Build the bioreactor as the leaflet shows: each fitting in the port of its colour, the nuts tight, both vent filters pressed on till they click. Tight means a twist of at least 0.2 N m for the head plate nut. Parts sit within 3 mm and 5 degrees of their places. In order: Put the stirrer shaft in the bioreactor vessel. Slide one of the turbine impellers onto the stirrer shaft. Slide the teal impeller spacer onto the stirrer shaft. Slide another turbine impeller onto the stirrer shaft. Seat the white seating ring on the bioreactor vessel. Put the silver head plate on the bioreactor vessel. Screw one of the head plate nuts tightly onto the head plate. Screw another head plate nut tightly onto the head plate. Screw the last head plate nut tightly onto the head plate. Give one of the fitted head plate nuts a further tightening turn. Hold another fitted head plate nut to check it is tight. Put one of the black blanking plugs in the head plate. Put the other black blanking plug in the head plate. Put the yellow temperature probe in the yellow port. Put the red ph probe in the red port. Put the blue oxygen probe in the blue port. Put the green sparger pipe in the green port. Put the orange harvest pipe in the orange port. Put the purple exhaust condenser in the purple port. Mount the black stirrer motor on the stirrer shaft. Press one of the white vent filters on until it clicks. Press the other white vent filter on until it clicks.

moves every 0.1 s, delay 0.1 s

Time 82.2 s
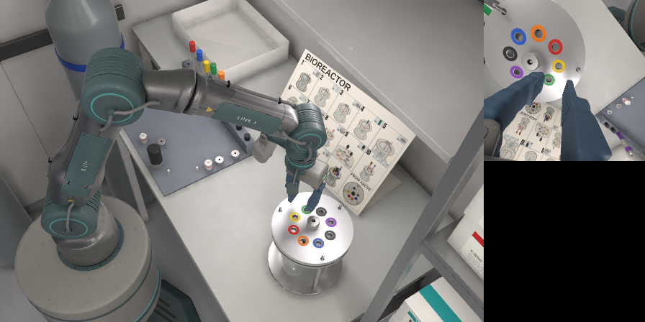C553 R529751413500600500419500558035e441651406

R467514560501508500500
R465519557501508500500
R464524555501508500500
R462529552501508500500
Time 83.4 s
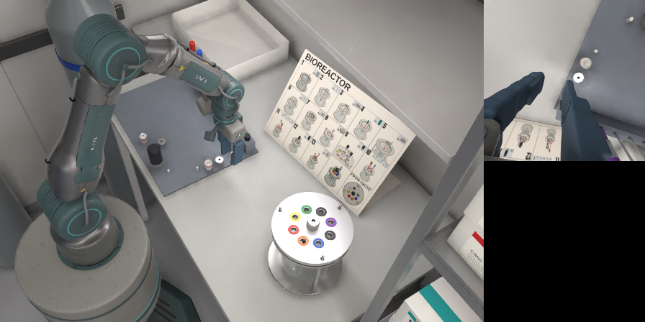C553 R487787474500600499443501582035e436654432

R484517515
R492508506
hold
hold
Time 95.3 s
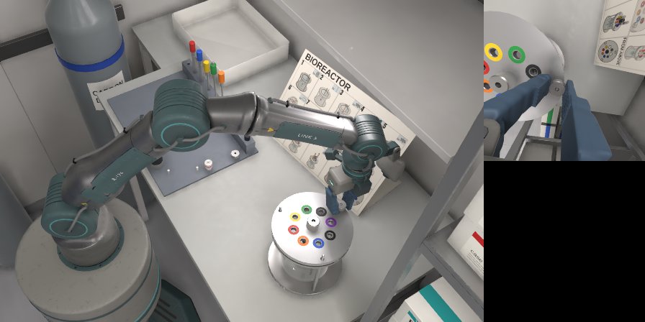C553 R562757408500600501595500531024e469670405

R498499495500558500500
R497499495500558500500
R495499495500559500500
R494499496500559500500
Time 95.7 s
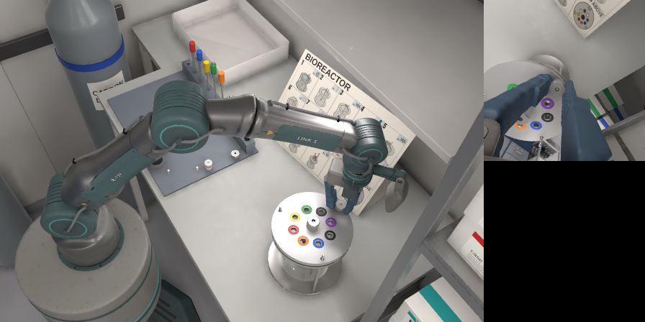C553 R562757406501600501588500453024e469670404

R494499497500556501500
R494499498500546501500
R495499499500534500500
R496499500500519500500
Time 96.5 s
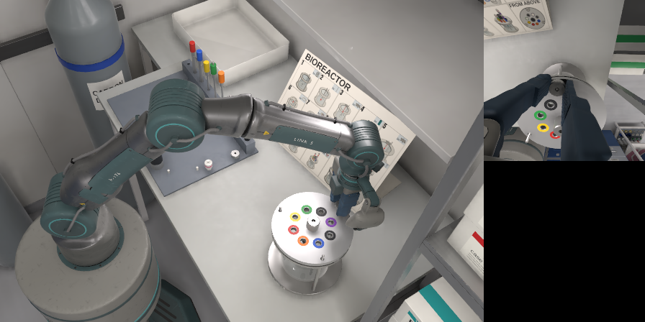C553 R560757404500600500524500403024e467668403

R501499499500481500507
R502499500500463501500
R504499502500449500500
R504499505500441500500
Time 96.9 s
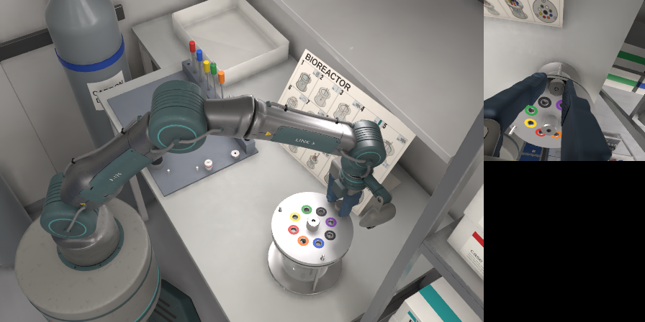C553 R561758404500600500556500417031e468669403

R503498506500440500500
R501498507501440500500
R500498507501440500500
R498499507501440500500
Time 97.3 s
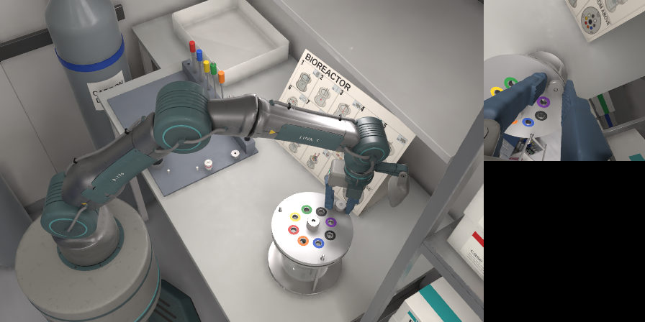C553 R562758407500600501599501487031e470671404

R497499507500440499500
R495499506500441499500
R494498506500441500500
R493497505500440500500
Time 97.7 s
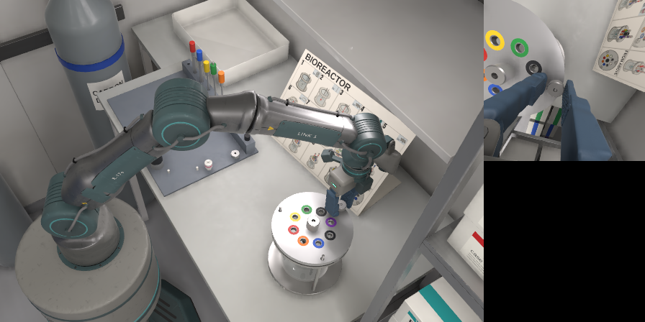C553 R562758410500600500576500565031e469670405

R492498503501440500500
R490498501501440500500
R491499500500440500500
R491499499500440500500
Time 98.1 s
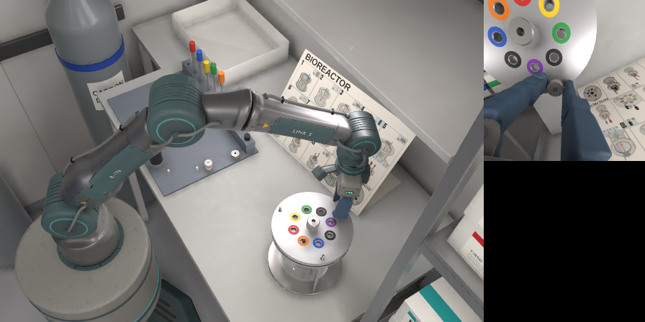C553 R559758411500600501502499600031e467668406

R492498498500440500500
R492498495500441500500
R493498494500441500500
R494499493500440500500
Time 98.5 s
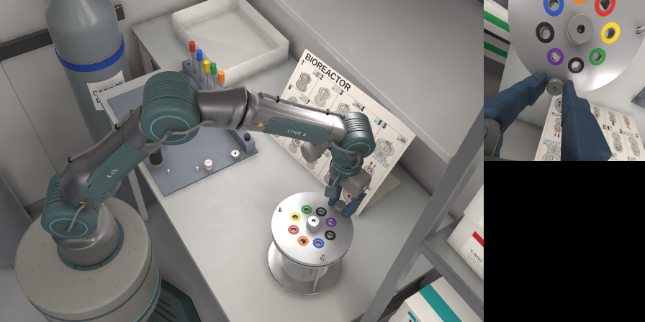C553 R556758410501600501427500569031e465666405

R495499493500440500500
R497498492500440500500
R499498492499440500500
R501498492499440500500
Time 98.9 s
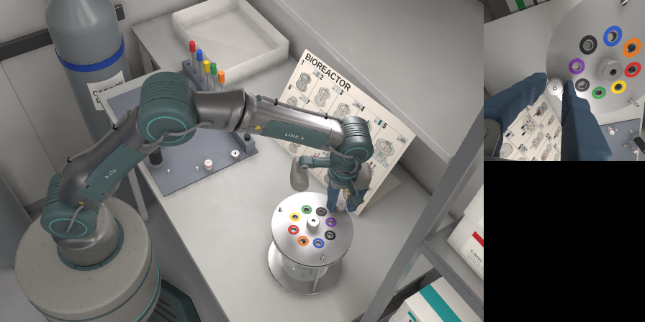C553 R555758407500600501400500491031e464665404

R502499493500440500500
R503498494500440500500
R504499495500442500500
R504499497500450500500
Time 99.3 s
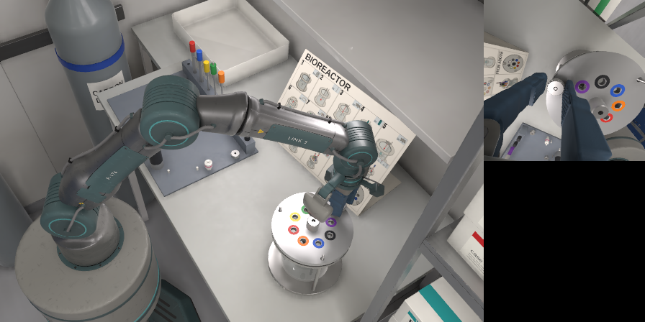C553 R557758405500600501440501420031e465666403

R503499499500461500500
R501499500500477499500
hold
R499498500
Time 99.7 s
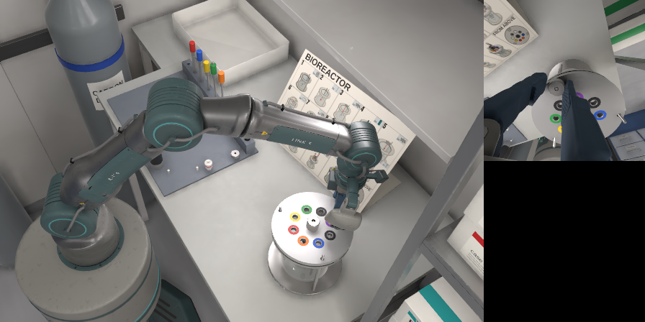C553 R558758404500600501483501401031e466668403

hold
hold
R497498501500512500483
R496498502500526500500
R494498503500542500500
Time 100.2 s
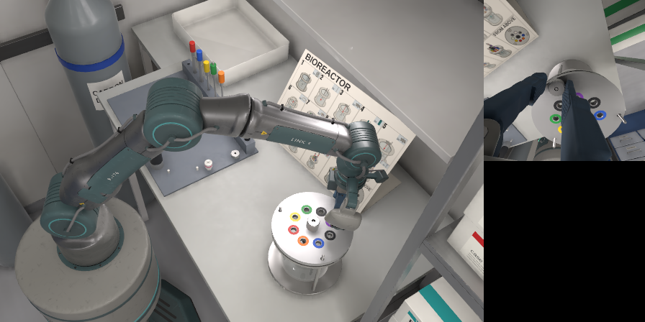C553 R558758404500600501478501402031e466667403

R493498504500553500500
R493498505500559500500
R494498505501560500500
R495498506501560500500
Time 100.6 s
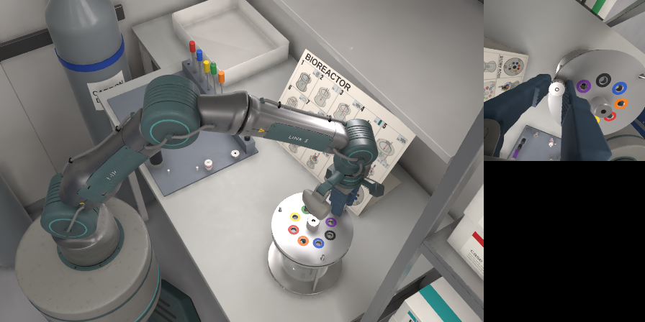C553 R557758405500600500421500438024e465666404

R496498506501560500500
R498498507500560500500
R499498507500559500500
R500498506500559499500
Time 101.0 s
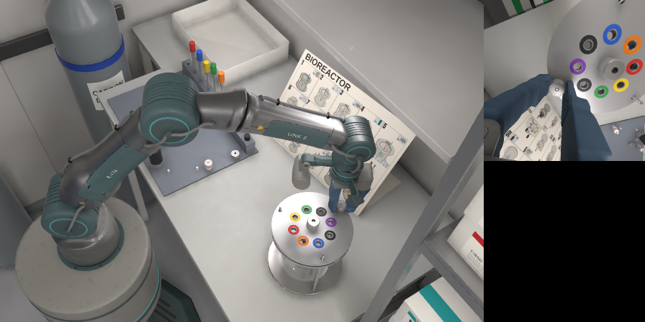C553 R556758408500600500402500518024e464666405

R501498505500559499500
R502498505500560499500
R503498504500560499500
R504498502500560499500
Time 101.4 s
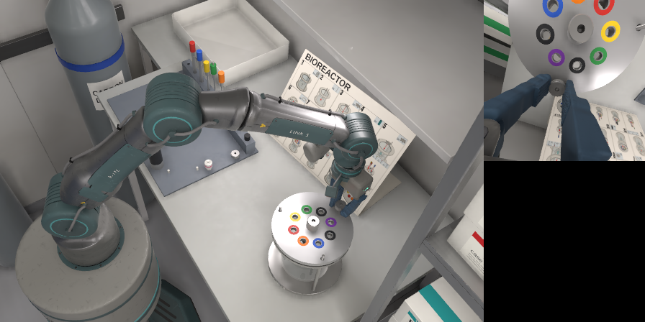C553 R557758410500600500446500584024e466667406

R504498501500560499500
R504498500500560499500
R504498499500560499500
R503498497500560499500
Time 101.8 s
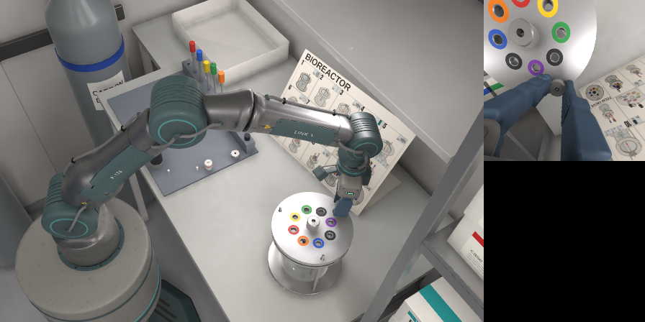C553 R560758410500600500527500596024e468669406

R502498496500560500500
R501498495499560500500
R500498495499560500500
R499498494499560500500
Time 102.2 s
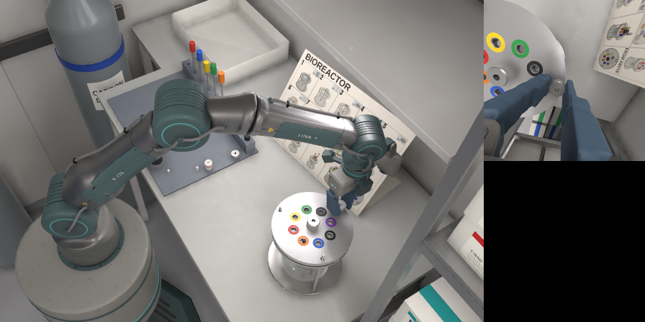C553 R562758409500600501590500544024e469670405

R498498494500560500500
R496498494500560500500
R495498495499560500500
R494498496499560501500
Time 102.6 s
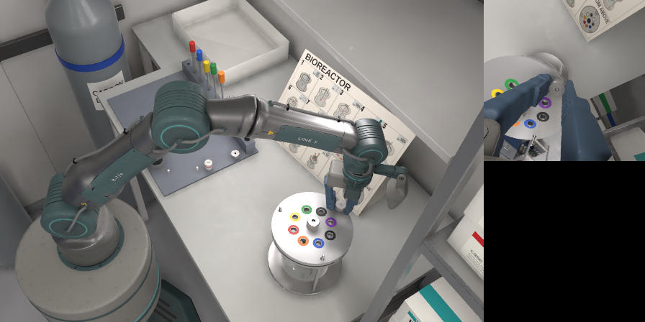C553 R562758406500600501593500463024e469670404

R493498496500558501500
R494498498500547500500
R495498499500534501500
R496498500500519501500
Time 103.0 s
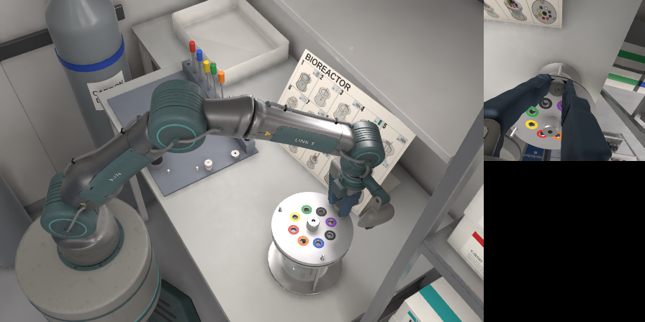C553 R560758405501600501540500409024e468669403

R497498500
R498498500500501500500
hold
hold
R499498499500491500510
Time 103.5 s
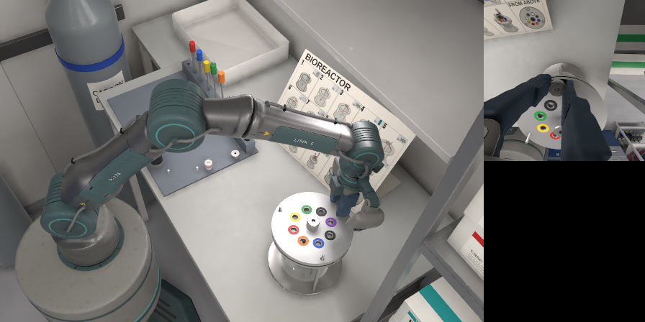C553 R560758404500600501524501403024e467668403

R501498499500481500507
R503498500500464500500
R504498503500450500500
R504499505500441500500
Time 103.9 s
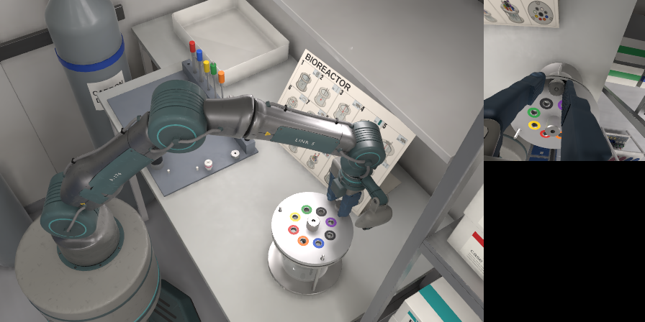C553 R561758404500600501548500412031e468669403

R503499506500440500500
R501498506501440500500
R500498507501440500500
R498499507500440500500
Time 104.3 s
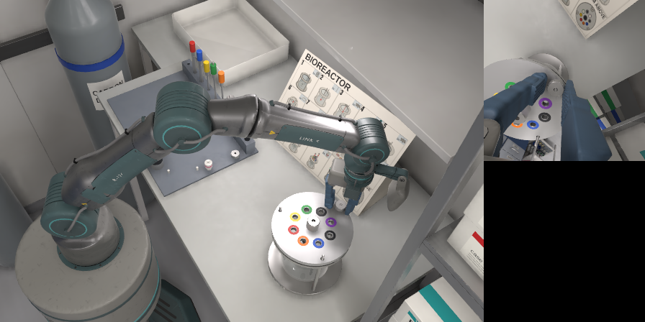C553 R563758407500600500597501476031e470671404

R496499507500440499500
R495498506501440499500
R494498505501440500500
R493498505500440500500
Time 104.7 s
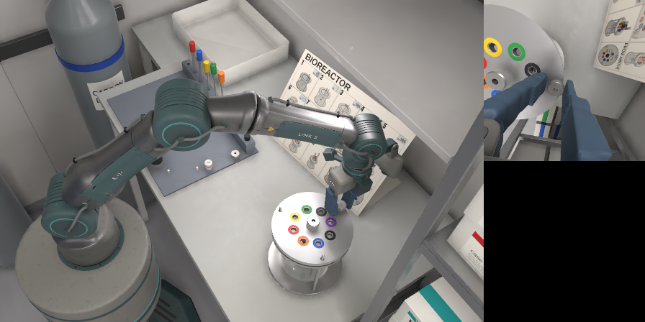C553 R562758410500600500582500557031e469670405

R491499504500441500500
R490498502500441500500
R491498500500440500500
R492498499500440500500
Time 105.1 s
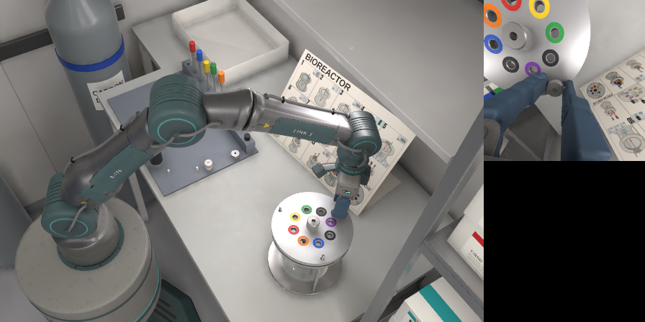C553 R559758411500600500513500599031e467668406

R492498497500440500500
R492499495500440501500
R493499494500440501500
R494499494500441500500
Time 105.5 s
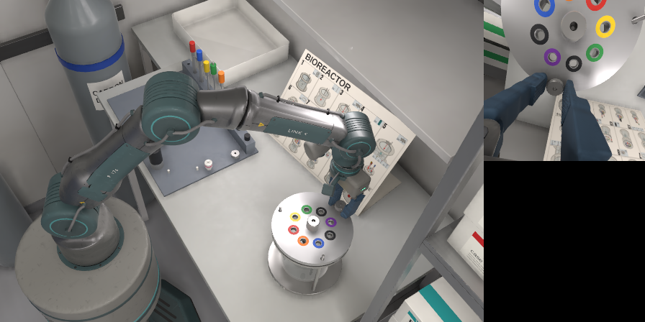C553 R557758410500600500435500576031e465666405

R495498493500441500500
R497498492500440500500
R499498492500440500500
R501499492500440500500
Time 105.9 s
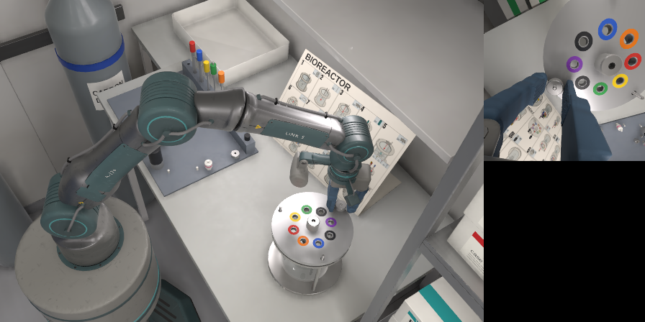C553 R555758408500600501400500502031e464665404

R502498493500440500500
R503498494500440500500
R504499495500442500500
R504499497500450500500
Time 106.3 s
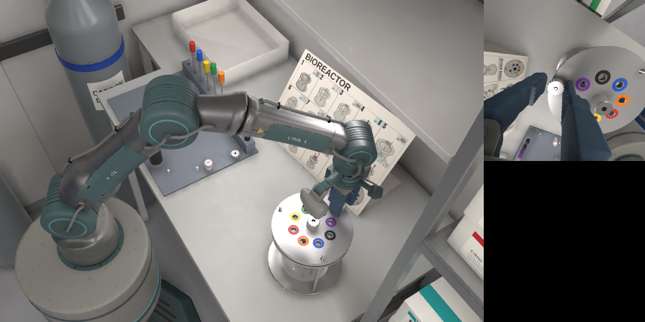C553 R556758405500600501432501427031e465666403

R503499499500461499500
R501498500500477499500
hold
hold
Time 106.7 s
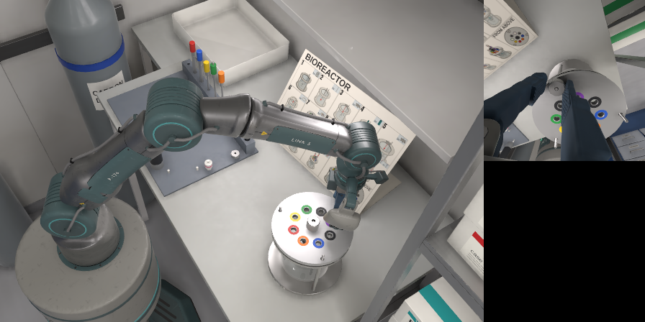C553 R558758404500600501482501402031e466667403

hold
R498499501500512500483
R496499502500526500500
R494499503500542500500
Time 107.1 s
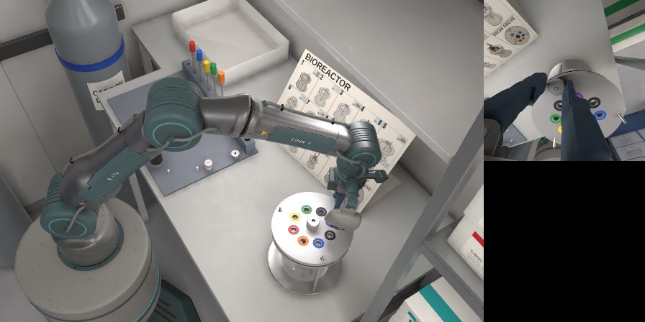C553 R558758404500600501478501402030e466667403

R493499504500553500500
R493499505500559500500
R494498506501560500500
R496498506501560500500
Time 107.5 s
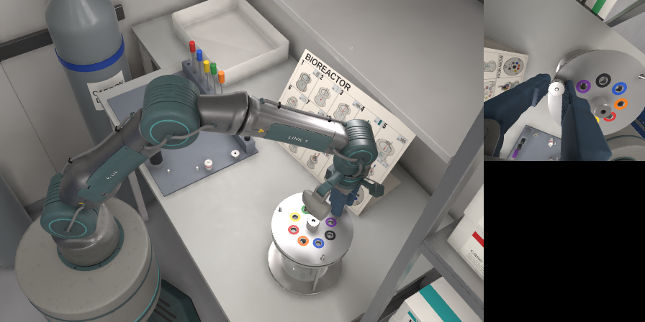C553 R557758405500600500421500438025e465666404

R497498506501560500500
R498498506500560500500
R499498506500560500500
R500498505500559499500
